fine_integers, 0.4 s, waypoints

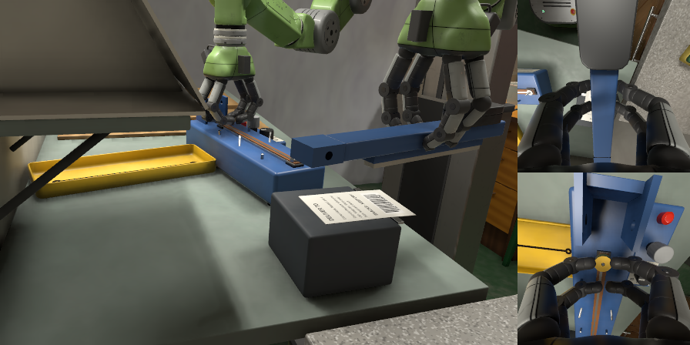R 520 -19 70, 0 3 -100, -99 -14 0, 17, tips 19 -17 130, 18 16 130, -18 10 127, -18 -10 127. L 483 396 160, 0 0 -100, 1 100 0, 29, tips 19 22 146, 18 -23 146, -18 -23 146, -18 22 146. Base. Camera 926 732 292, -50 -79 -35, -85 52 5
52046,-1902,7018,-23532,20482,331,1664,1891,-1688,12989,1842,1576,12964,-1842,964,12706,-1842,-971,12730,48256,39569,16003,117,31403,-26,2886,1914,2223,14580,1842,-2263,14559,-1842,-2253,14564,-1842,2235,14588,0,0,0

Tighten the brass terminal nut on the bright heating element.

53449,-2292,7018,-14424,27597,181,164,1898,-1246,12897,1842,988,12786,-1842,577,12556,-1842,-529,12584,48299,39561,16181,117,31402,-18,1424,1920,-1067,12883,1742,2347,11759,-1942,2336,11861,-1942,-2377,11784,67,6,4
